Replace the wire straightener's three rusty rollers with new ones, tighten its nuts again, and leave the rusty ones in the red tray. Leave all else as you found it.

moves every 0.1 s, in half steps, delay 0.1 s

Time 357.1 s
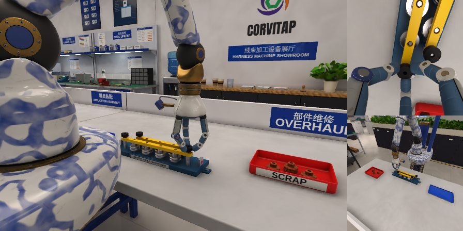C513 R510551392500600501583500556019t500482646i515509646m486510646e480419363

R499498498500618500500m516485488
R499498498500620500500
R499500498500620500500
R499498498500618500500e481502522
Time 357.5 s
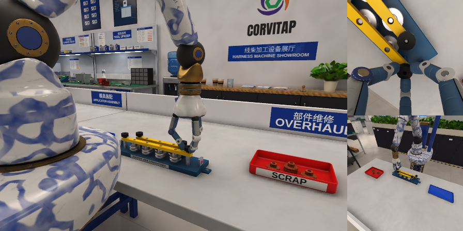C513 R510552392500600501595501469019t500482646i515509646m486509646e475419368

R500498500500618500500
R500500500500618500500
R498498501500618500500
R498498501500620500500
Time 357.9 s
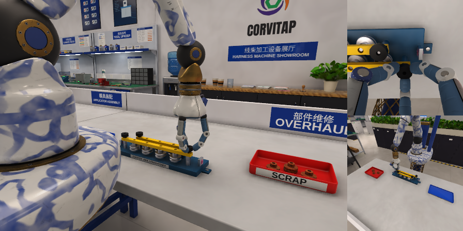C513 R510552392499600501536501407018t500482646i514509646m485509646e471420374

R500500500500620500500
R500500500500618500500
R500498500500618500500i484488490
R500498500500610500500
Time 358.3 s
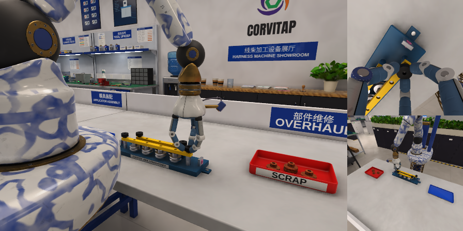C513 R510552392499600501449501414018t500482646i514509645m485508646e465423380

R500500500498568501500
R503500501498526501500
hold
R502498499
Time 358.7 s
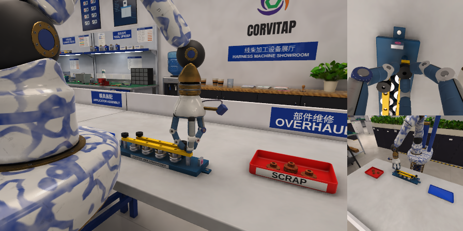C513 R510552392499600501418499442019t500482646i514509645m485509646e461425385

Rt500512495i488491493m513489492
R502498499500496500500t500504498i496497498m505496498
R500498500500492500500t500499500i501500500m499500500
R500500500500490500500t500499500i501500500m499501500
R500500500500482500500t500498500i501500500m499501500
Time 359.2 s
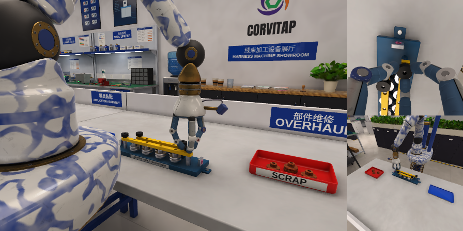C513 R510552392499600501420500440022t500480646i516510646m484509647e461425385

R500500500500442500500t500498500i502501500m499501500
R500500500500402500500t500497499m498501499
R502500499500384500500i502500499
R502498499500382500500t500499500m498501500
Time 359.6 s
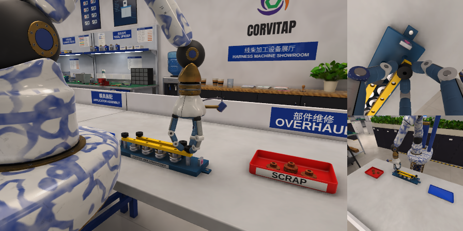C513 R510552392499600500461500408026t500478646i517511646m482510646e464423382

R500498500500382500500i502501500
R500500500502382499500i502501501m499501501
R500500500500384500500m499501500
R500498500500382500500t500499500
